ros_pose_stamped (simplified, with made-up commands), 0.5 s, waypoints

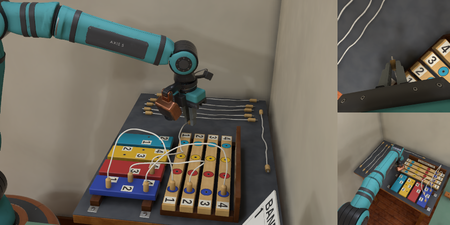R 695 -313 57, 17 5 -98, 28 -96 0, 13. Base. Camera 45 -1278 642, 46 78 -43, 86 -51 0
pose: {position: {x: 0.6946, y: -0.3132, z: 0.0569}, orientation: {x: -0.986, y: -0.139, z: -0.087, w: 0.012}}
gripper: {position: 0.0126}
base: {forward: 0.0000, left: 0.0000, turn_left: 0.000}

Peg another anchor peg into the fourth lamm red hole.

pose: {position: {x: 0.6861, y: -0.3532, z: 0.1172}, orientation: {x: -0.976, y: -0.217, z: 0.022, w: -0.005}}
gripper: {position: 0.0000}
base: {forward: 0.0001, left: 0.0000, turn_left: 0.000}
